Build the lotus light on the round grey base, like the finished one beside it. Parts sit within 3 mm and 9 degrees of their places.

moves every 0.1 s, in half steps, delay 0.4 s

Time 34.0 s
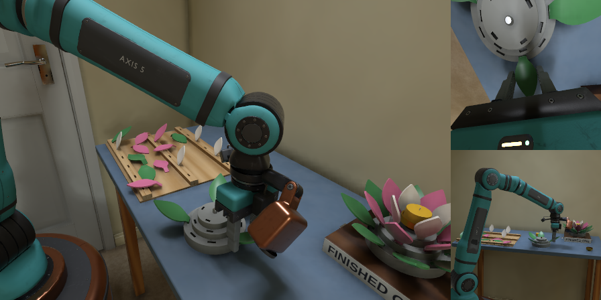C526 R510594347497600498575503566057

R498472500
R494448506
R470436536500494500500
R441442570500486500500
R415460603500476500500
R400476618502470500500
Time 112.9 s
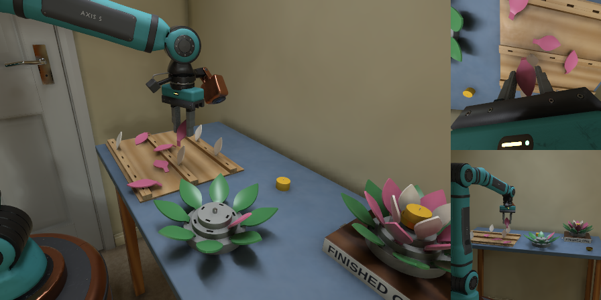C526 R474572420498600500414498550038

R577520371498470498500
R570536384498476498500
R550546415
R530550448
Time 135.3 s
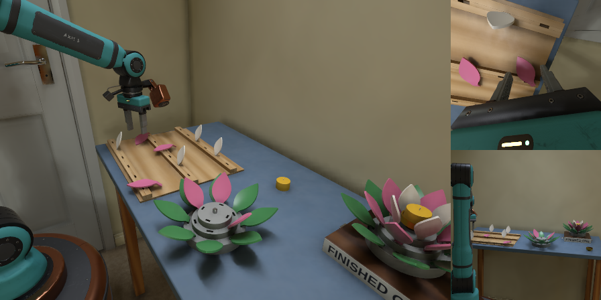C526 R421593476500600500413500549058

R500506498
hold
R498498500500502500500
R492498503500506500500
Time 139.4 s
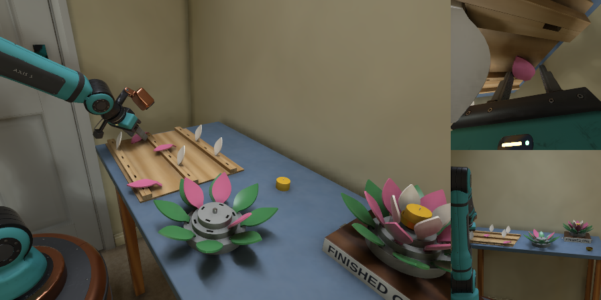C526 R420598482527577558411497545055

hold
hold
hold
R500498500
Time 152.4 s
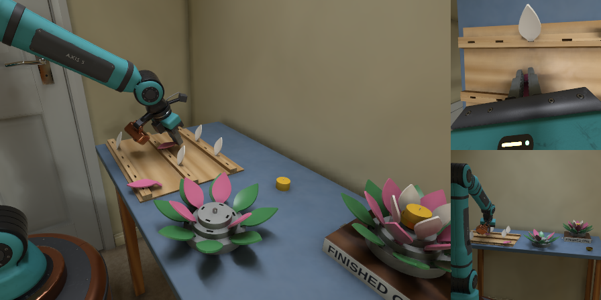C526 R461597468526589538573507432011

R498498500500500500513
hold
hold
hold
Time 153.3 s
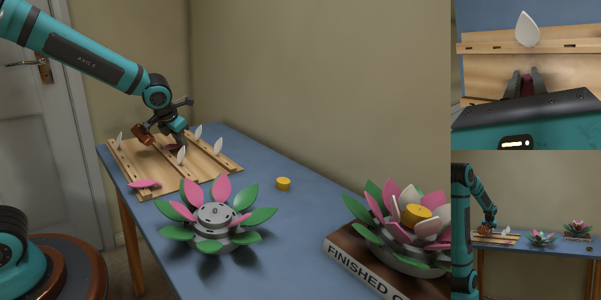C526 R462599469524589538573509432024

R459458455491500487500
R462470461493500489500
R478482474
R489492487
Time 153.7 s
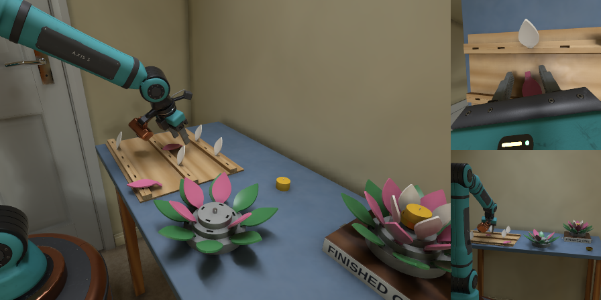C526 R460592466527589537573506432056

R496496496498500500500
hold
hold
R498522496500492494500
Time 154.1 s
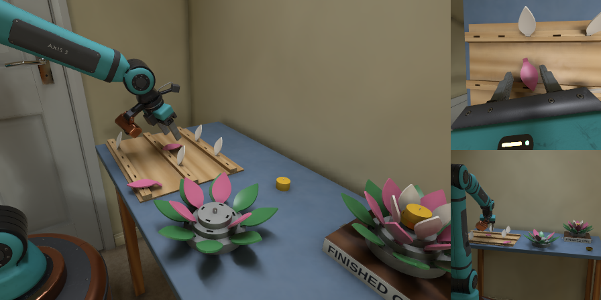C526 R455588461531589534573500432056

R499546492503486490500
R499558492503486492500
R498548494
R498530498
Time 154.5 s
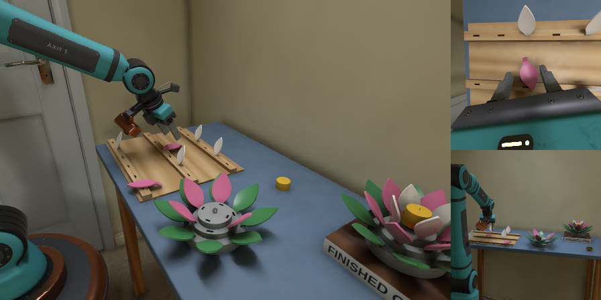C526 R455589461531589534574499433056

hold
hold
hold
R498498500500500500480
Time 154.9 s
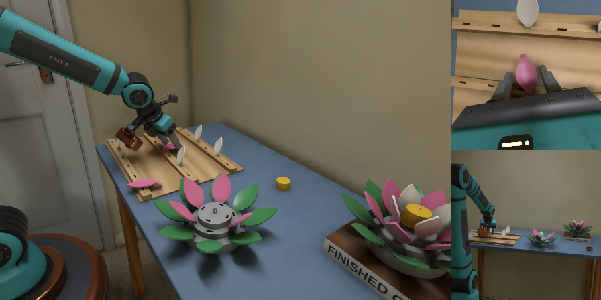C526 R455598460532587537578498438056

hold
hold
hold
hold
hold
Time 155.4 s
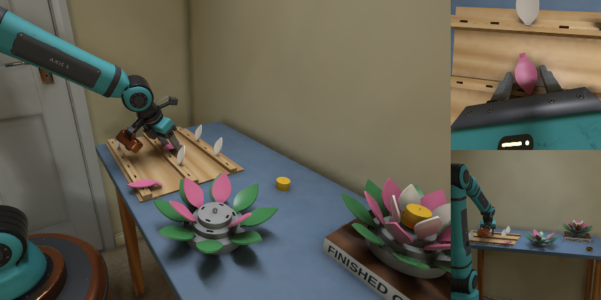C526 R455598460532587536578498438044

hold
R500478498
R500454496
R503420490500500498500
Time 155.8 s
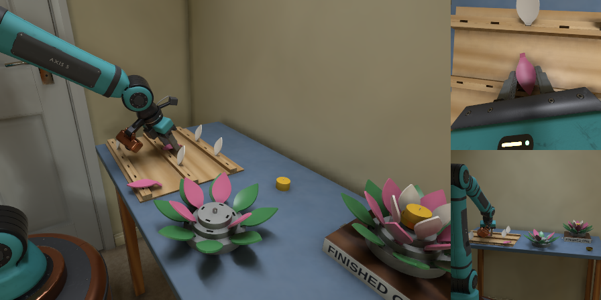C526 R455598460532587536578498438038

R505394480
R515380455496498500500
R525380428490494503500
R535400396482492505500
R542426375476490506500
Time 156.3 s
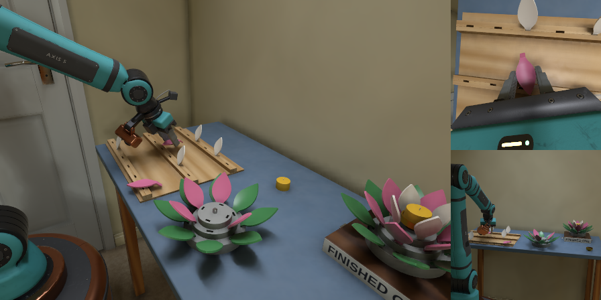C526 R455590459532587537578497438038

R548454357471486508500
R550476347467484510500
R551490343465484512500
R551496341461482513500
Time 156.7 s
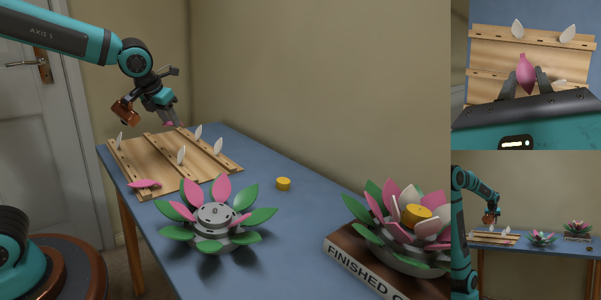C526 R460570446529590532580495441038

R551498341461482517500
R551498339459480519500
R549496339461480519500
R549494341461480519500
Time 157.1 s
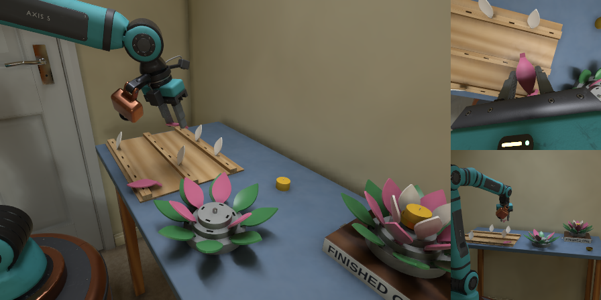C526 R469566420521596517586490451038

R549496341465482520500
R551500343467482520500
R551510343471484518500
R550520347473486516500
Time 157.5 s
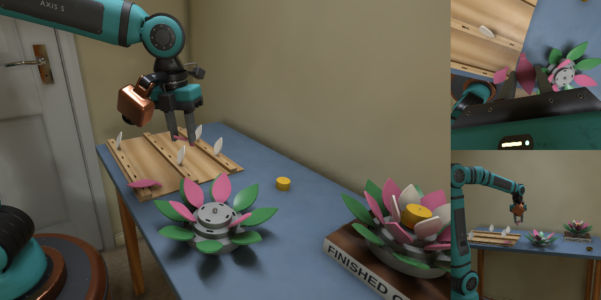C526 R477565393509599497593490464038

R545544363479488515500
R538562386483490511500
R525570424
R513564459
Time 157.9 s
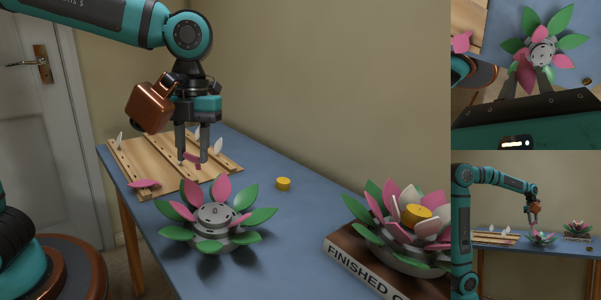C526 R486566366499598479597496476038

R503542484
hold
hold
R498500500
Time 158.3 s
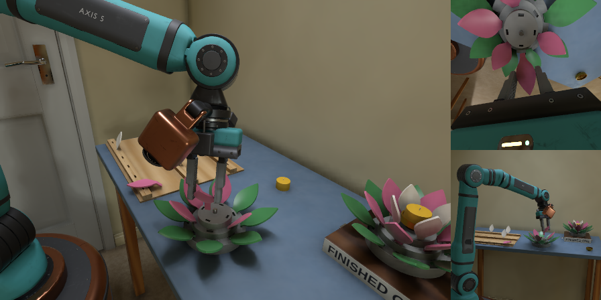C526 R492576348494596471598500481038

hold
hold
R498502500
R498506502
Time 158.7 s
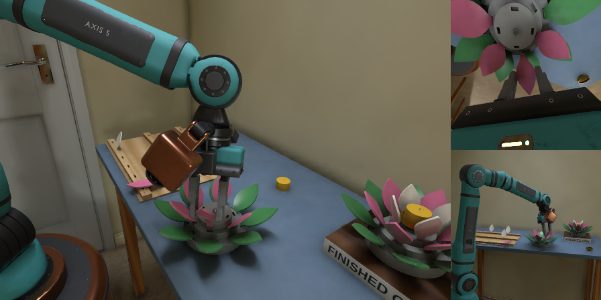C526 R493580346495595470598500481038

R498510502
R498512502498498500500
R498512502
R498514502
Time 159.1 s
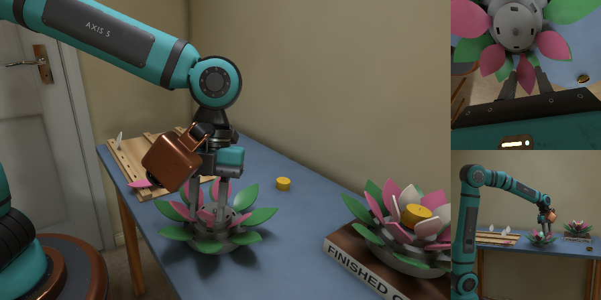C526 R493581346495595470598500481038

R498514502500500498500
R498514502
R498516504
R498516504
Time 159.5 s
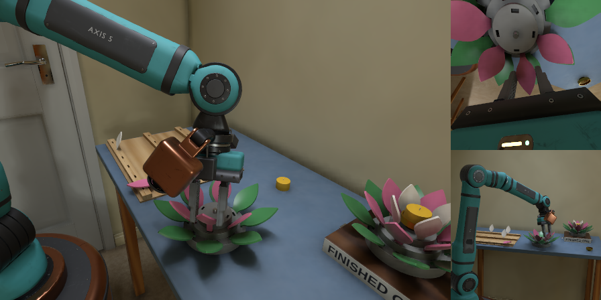C526 R493584347495595469598500482038

R498512502
hold
hold
hold
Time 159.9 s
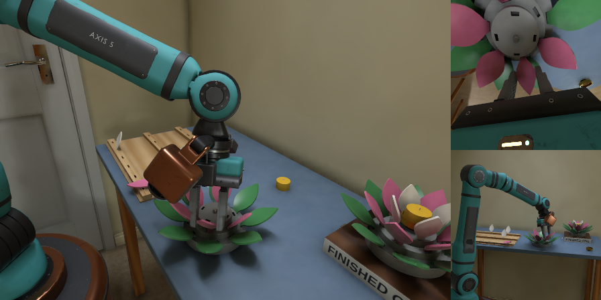C526 R493587347495595470598499482038

R498500502500500500515
hold
hold
hold
hold
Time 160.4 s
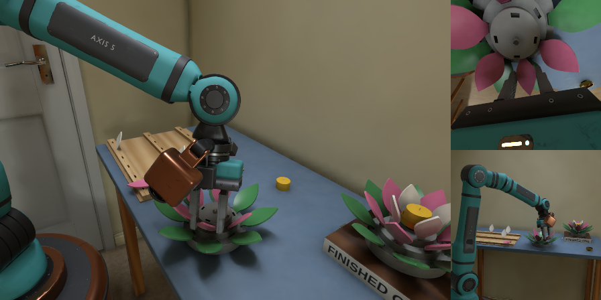C526 R493587347495595469598499482038

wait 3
R498496502
hold
hold
R498474502
R498448504
R493414508
R487394517500498500495
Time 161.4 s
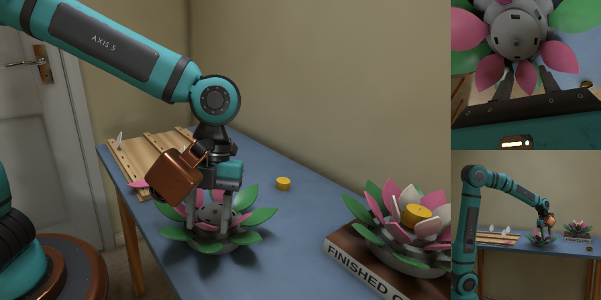C526 R493588347495595470598499482053

R469390540504482504500
R450406565507462511500
R439446580511438517500
R436484584515420521500
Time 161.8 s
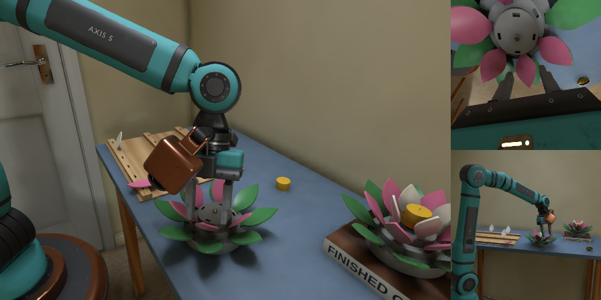C526 R493578348495595470598499482053

R443516578516408523500
R447530573517404521500
R454536565517404519500
R456536561515404517500
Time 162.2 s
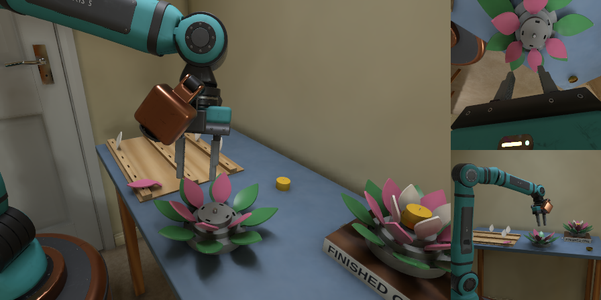C526 R485564359497596473600506507048

R458536559515404515500
R456534559515402513500
R456536559515402511500
R456536559515402511500
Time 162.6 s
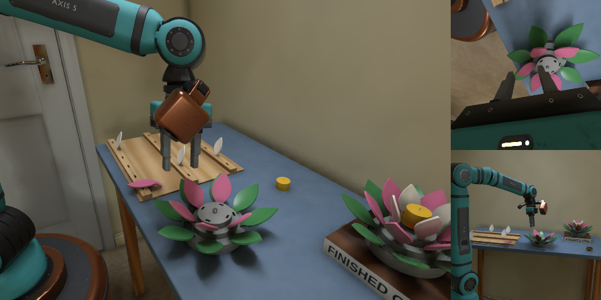C526 R476570372497598480578514561048

R456538563515402509500
R454540565516402507500
R451542569514406503500
R449542567514414501500
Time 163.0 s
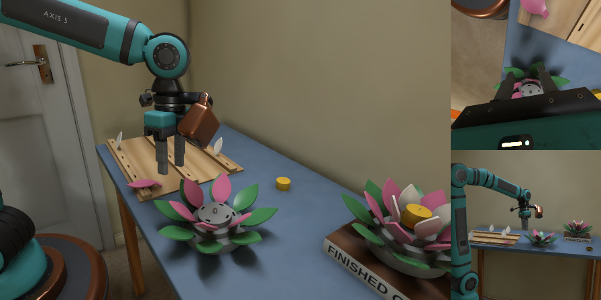C526 R469576382499599488529512595048

R454538561512430501500
R463530550508450501500
R478518531504472500500
hold
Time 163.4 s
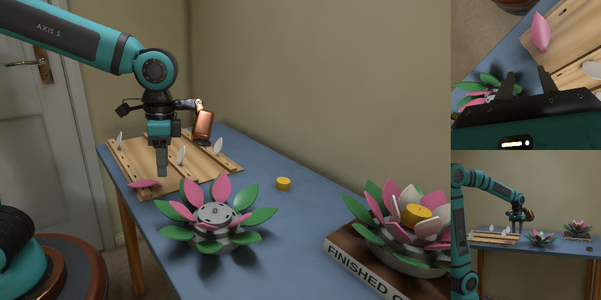C526 R461584394500600495471504596048

R496500504
R498498500502500500500
hold
hold
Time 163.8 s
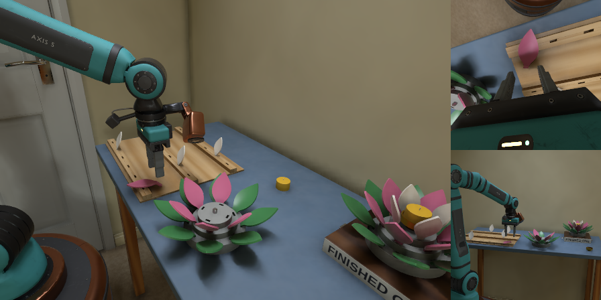C526 R456589402500600499445501583048

R498514500
R498530500
R498544500
R500548498
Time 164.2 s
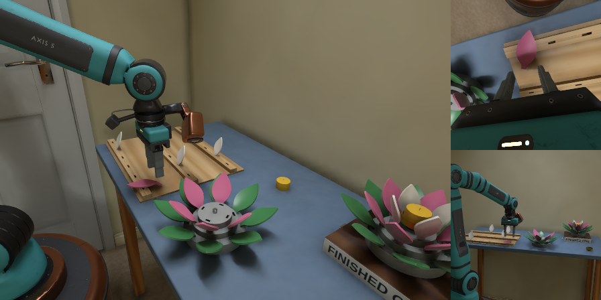C526 R456589402500600500444500583048

R498542498
R498532498
R498518500
hold
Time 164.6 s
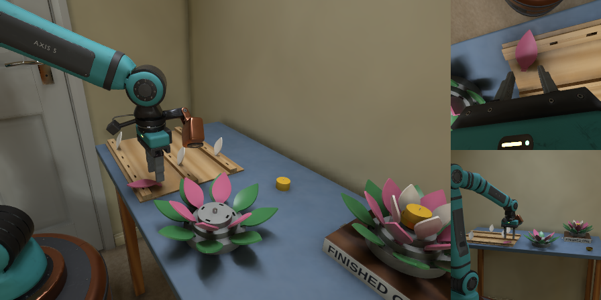C526 R456595402500600500444500583048

hold
R498498498
R503498490500504500500
R507498482500508500500
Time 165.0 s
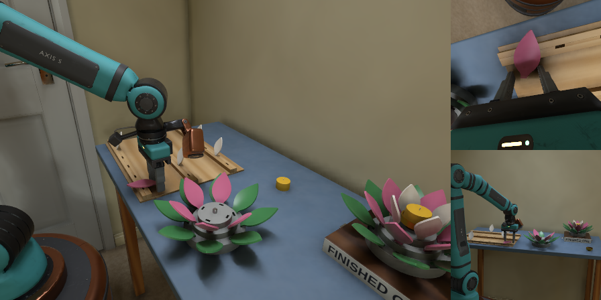C526 R456600402500600500445500583048

R507498478500514500500
R505498478500522500500
R501496478500526500500
R499496480500528498500
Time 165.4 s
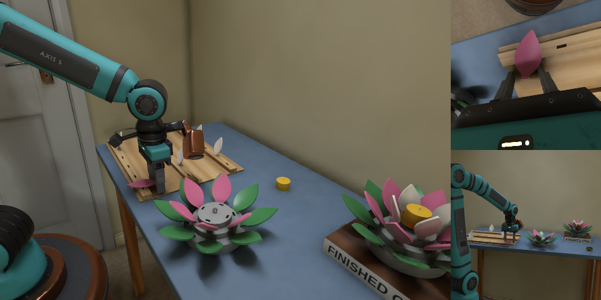C526 R456600400500600500446500584048

R497498480500528498500
R495498480500528500500
R495498480500528500500
R497498484500526500500
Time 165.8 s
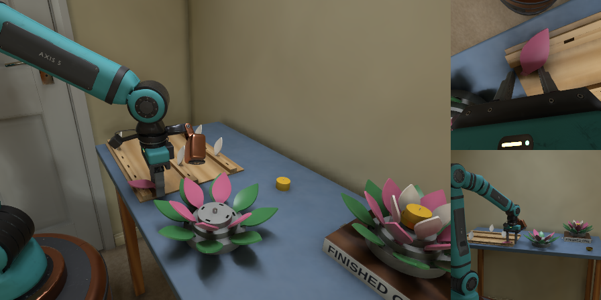C526 R457600397500600500459500591048

R497498490
hold
R498498500498502500500
R498494504
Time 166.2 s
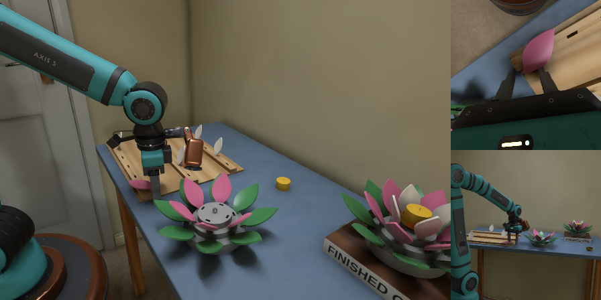C526 R457600393500600501475499597048

R498476504498504496500
R494456504499508490507
R488448503500520474500
R478452507499530458500
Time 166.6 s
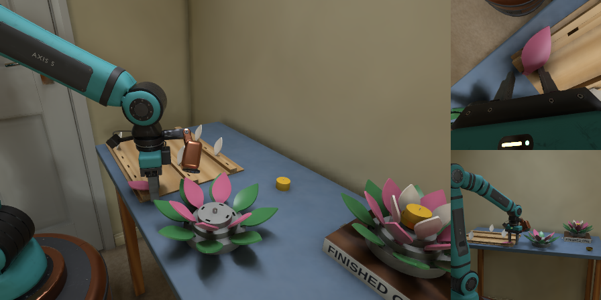C526 R457600393500600500478500598048

R471462508499538448500
R469466510502540444500
R471470510505536450500
R471474508507528460500
